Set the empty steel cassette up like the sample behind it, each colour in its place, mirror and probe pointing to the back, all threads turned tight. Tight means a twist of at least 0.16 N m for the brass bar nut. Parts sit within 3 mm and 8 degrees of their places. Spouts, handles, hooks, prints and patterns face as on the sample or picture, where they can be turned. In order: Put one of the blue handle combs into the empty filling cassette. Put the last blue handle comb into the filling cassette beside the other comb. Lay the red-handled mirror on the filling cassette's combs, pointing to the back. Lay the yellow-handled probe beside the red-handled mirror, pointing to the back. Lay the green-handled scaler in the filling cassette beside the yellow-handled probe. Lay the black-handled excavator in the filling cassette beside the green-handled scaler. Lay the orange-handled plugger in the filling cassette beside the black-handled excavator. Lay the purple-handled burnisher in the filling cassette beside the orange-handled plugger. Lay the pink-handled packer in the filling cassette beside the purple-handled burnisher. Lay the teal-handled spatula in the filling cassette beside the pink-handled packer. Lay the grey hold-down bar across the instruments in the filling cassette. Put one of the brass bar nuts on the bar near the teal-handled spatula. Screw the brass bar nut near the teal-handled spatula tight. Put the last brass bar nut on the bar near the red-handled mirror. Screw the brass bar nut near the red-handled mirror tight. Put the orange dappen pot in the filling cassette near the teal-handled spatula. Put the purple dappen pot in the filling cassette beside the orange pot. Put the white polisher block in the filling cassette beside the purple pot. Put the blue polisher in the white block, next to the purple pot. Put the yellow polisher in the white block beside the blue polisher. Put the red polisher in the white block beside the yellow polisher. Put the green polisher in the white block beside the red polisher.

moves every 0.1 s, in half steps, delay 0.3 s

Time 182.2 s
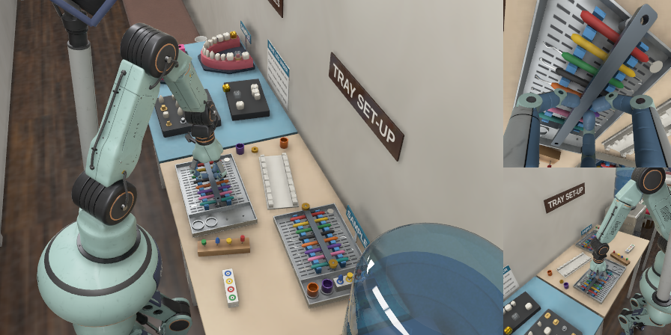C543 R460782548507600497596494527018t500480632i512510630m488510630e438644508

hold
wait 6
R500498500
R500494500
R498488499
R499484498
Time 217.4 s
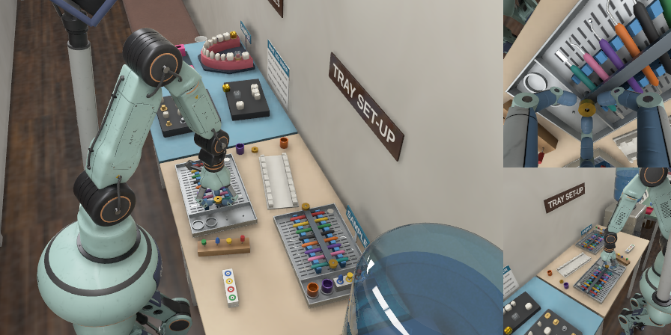C543 R466783522499600501571500570034t500475632i521512632m478512633e442641495

R500500500500396500500
R500500500500398500500
R500500500501398498500
R500500500501396498500
R500500500500396500500
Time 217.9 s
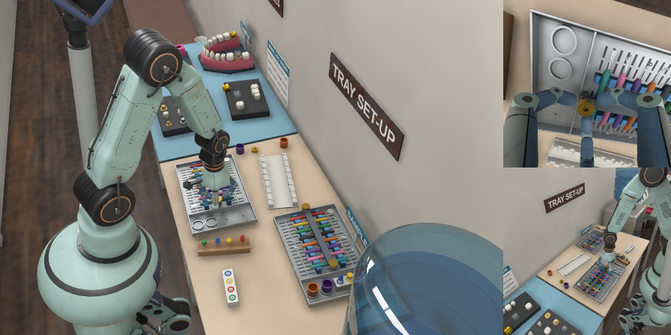C543 R466783522498600501481499598034t500475632i521512632m478512633e442641495

R500500500500396500500
R500500500501394498500
R500500500501396498500
R500500500500396500500
R500500500500396500500
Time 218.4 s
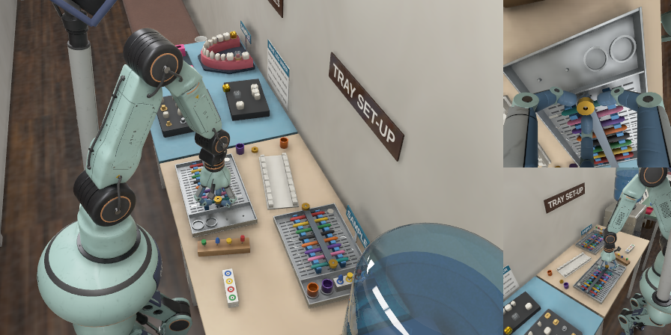C543 R466783522499600500412499548034t500475632i521512632m478512633e442641495

R500500500502400501500
R500500500502418501500
R500500500501440498500
R500500500501468498500
R500500500500490500500
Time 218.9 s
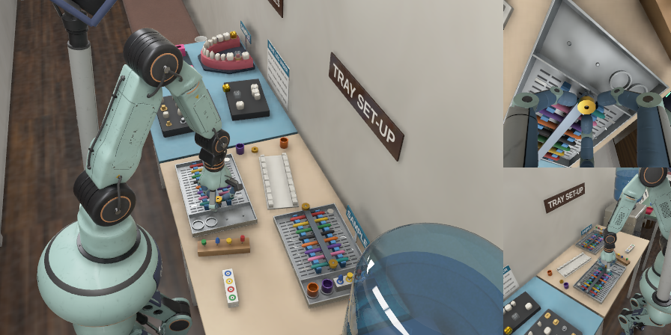C543 R466783522498600500413499451034t500475632i521512632m478512633e442641495

hold
R500500500500500500500
Rt500505500i496498500m505498500
R502500499500504500500
R502500499500510500500i496498500m505498500
R502500499500526500500t500503500i496498500m504497500
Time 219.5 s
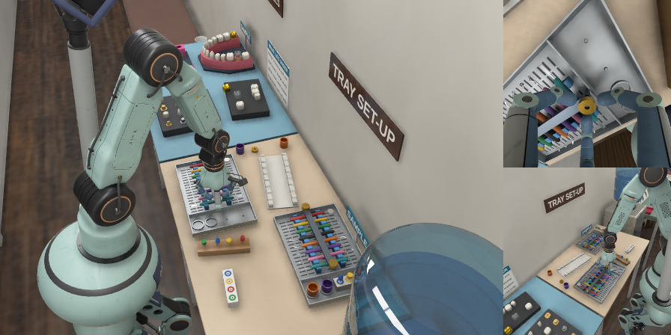C543 R466783522499600500421499439033t500475632i521512632m478512633e442641495

R500500500500546500500t500503500i496498500m503498500
R500500500500572500500t500500501m500499500
R500500500500594500500t500504497i492496495m508495494
R500500500499602502500t500510492i485491488m516491487
R500500500499602502500t500515489i480488482m521488481
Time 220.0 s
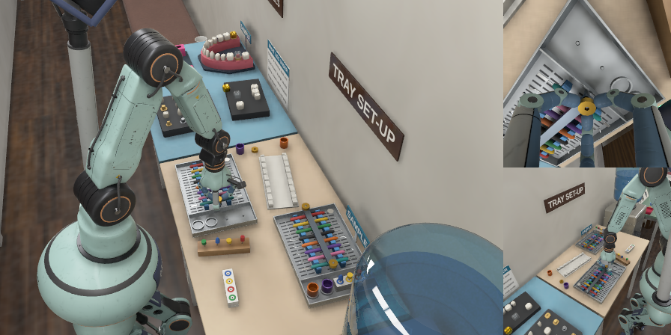C543 R466783521499600500407499462021t500481633i516509633m484510633e442641495

R501500498500604500500m520489483
R501498498498604499500t500512492i482490485m519490485
R499498498499604502500t500511493i483490486m518491487
R499498498499604502500i483490487m517491487
R499498498500604500500t500510494i484491488m516492489
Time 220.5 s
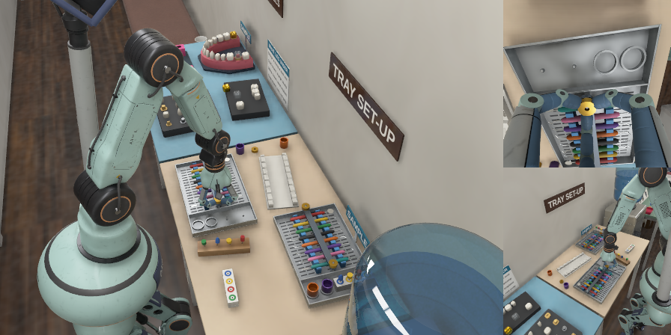C543 R466784522499600501416499554017t500483631i514508631m486508631e442641495

R498498499500606500500
R498498499499604502500i485491489m515492489
R498498499499606502500t500509494i486491489
R498498499500604500500i486492490m515493490
R498498499500604500500i487492490m514493490
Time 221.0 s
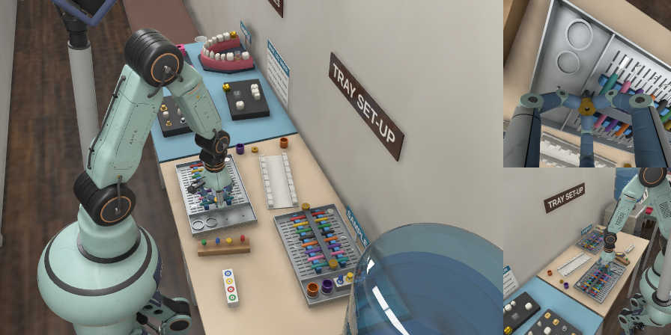C543 R466784522499600501498499600018t500483631i514508631m486508631e443641495

R498498499499604502500t500508495
R498498499498604501500
R498498499498604499500m514494491
R498498501500604500500
R498498501500604500500
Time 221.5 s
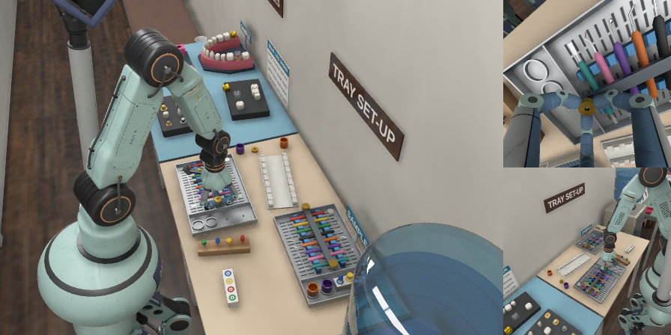C543 R466784521499600501576500565018t500482631i515508631m486508631e443641495

R498498501500604500500
R498498501500604500500
R499498502500604500500
R499498502500606500500
R499498502500604500500
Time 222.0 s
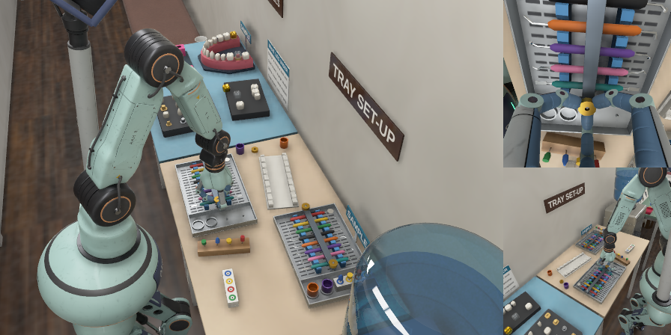C543 R466784521499600500594501465018t500482631i515508631m486508632e442641495

R499498502500604500500
R499498502499604502500
R500498500499604502500
R500498500498600499500
R500498500498582499500
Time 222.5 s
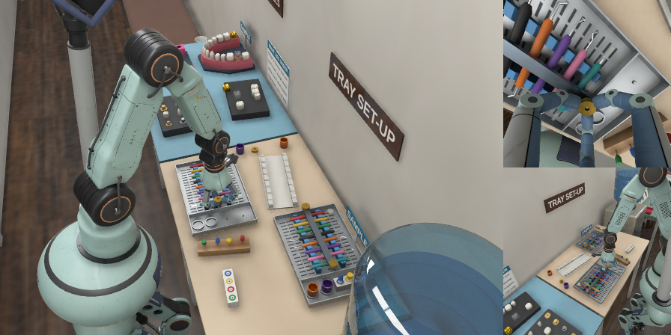C543 R466784521499600501523501403018t500482631i515508631m486509631e443641495

R502498501500560500500
R502498501500532500500
R500498500500510500500t500507495i488494491m511494492
Rt500508495i486493490m513493491
Rt500507496i488494492m511494493
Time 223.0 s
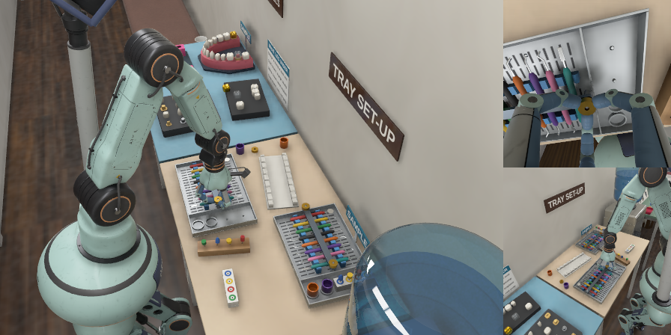C543 R466784521499600500450500413018t500482631i515508631m486508632e442641495

Rt500505497i490495494m509496495
hold
R502496501
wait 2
R502498501500498500500t500504497i492496495m508496495
R502498501500490500500t500502499i497498498m503499498
R502498501500474500500t500499500i501500500m499500500
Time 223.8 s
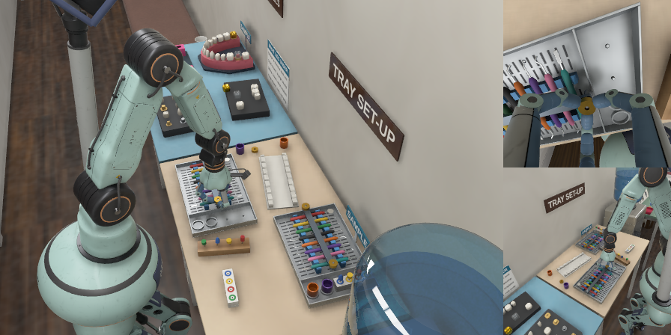C543 R466784521499600500449500414019t500482631i515508632m486508632e442641495

R502498501500454500500t500497500i503501500m498502500
R500500500502428501500t500495500i504502500m496502500
R500500500502406501500t500494500i506503500m494504499
R501500498501398498500t500497500
R500500500501396498500t500499501i502502500m497502500
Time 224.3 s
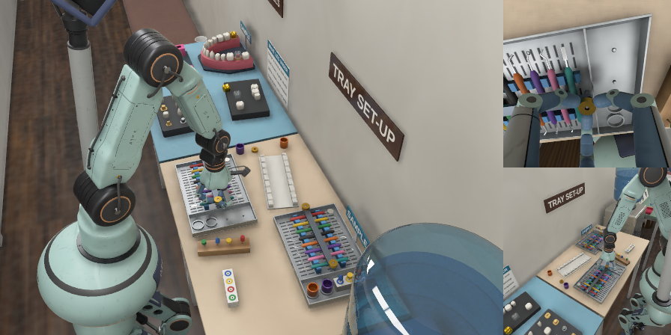C543 R466783521499600500473500404024t500480632i517510632m483509633e442641495

R498500499502396501500t500500501
R500500500502396501500m501500500
R500500500500396500500
R500500500500394500500
R500500500502396501500
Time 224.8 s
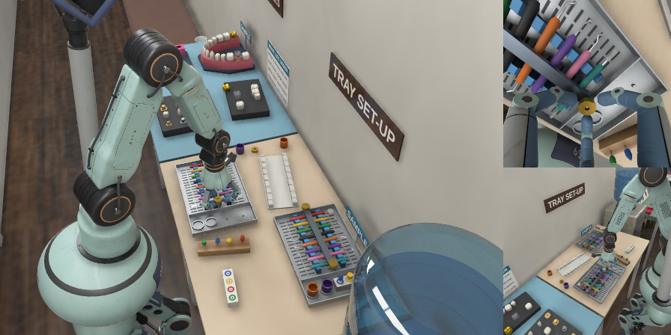C543 R466783521499600501563501423034t500475633i521513632m478513632e442641495

R500500500502396501500
R500500500501396498500
R500500500501396498500
R500500500500396500500
R500500500500396500500
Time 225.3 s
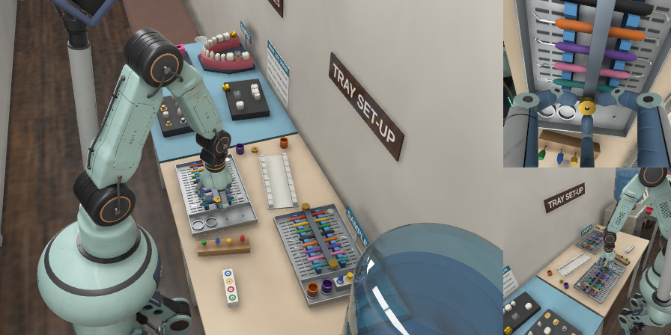C543 R466783521498600500599502510034t500475633i521513632m479513632e442641495

R500500500502396501500
R500500500502396501500
R500500500500396500500
R500500500501394498500
R500500500501396498500
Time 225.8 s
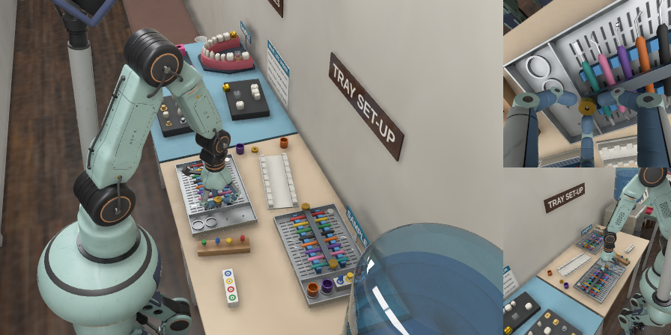C543 R466783521498600500547501588034t500475633i521513632m479513632e442641495

R500500500500398500500
R500500500500396500500
R500500500502396501500
R500500500502396501500
R500500500501396498500
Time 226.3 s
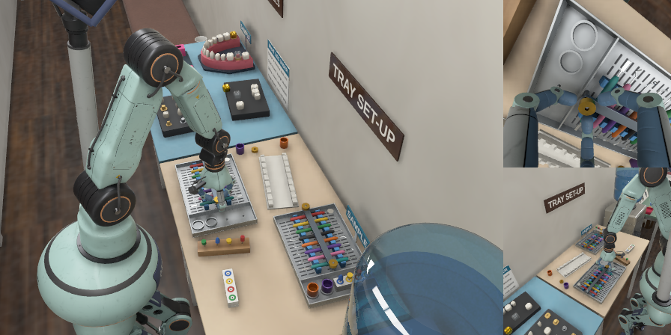C543 R466783521499600500453500588034t500475633i521513632m479513632e442641495

R500500500501396498500
R500500500500396500500
R500500500500396500500
R500500500502398501500
R500500500502416501500
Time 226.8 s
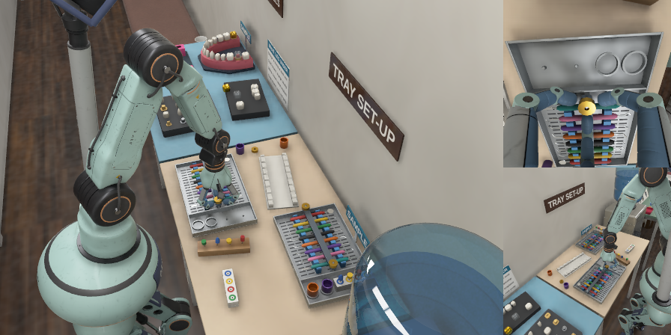C543 R466783521499600500401499511034t500475633i521513632m479513632e442641495

R500500500501440498500
R500500500501468498500
R500500500500490500500
hold
hold
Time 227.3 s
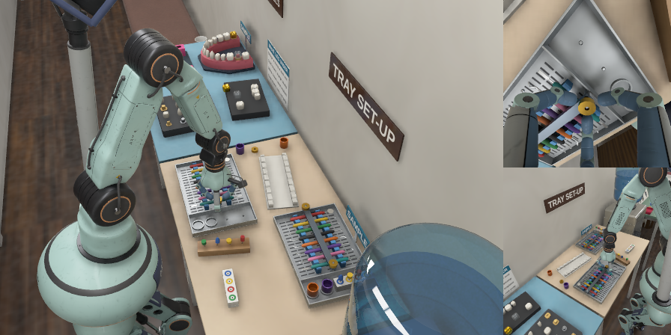C543 R466783521499600500420499440034t500475633i521513632m479513632e442641495

hold
hold
hold
R500502500
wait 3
R500500500500504500500t500505500i496497500m504497500
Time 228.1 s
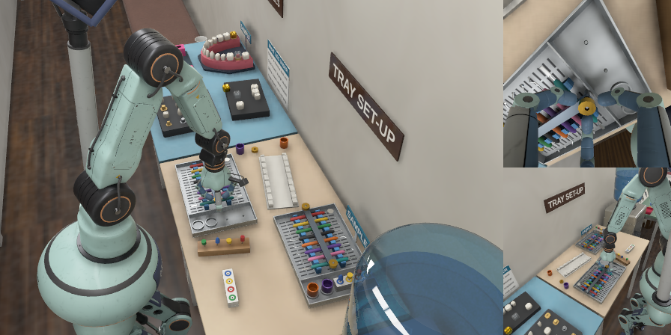C543 R466784521499600500421499439034t500475633i521513632m479513632e442641495

R500500500500510500500
R501500498500526500500i496497500
R501500498500546500500t500503500i496497500m504498500
R500500500500572500500t500503500i496498500m504498500
R499500502500594500500t500499500i499500500m501500500
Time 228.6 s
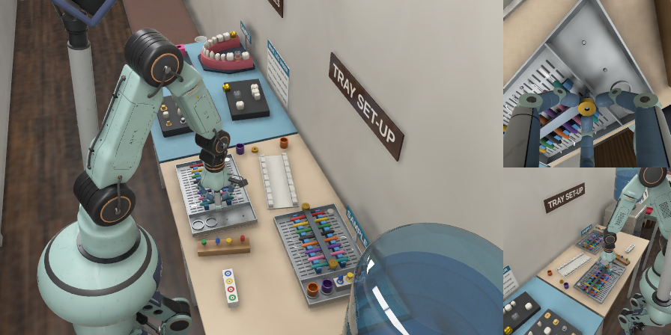C543 R466784521499600500415499447025t500480633i518510632m482510632e442641495

R500500500500602500500t500506495i490495493m510493493
R500500500500604500500t500514490i481489484m519488484
R500500500499604502500t500517488i478488480m522486480
R501498498499604502500t500514490i481489483m520488482
R501498498500606500500t500513491i482490485m518489485
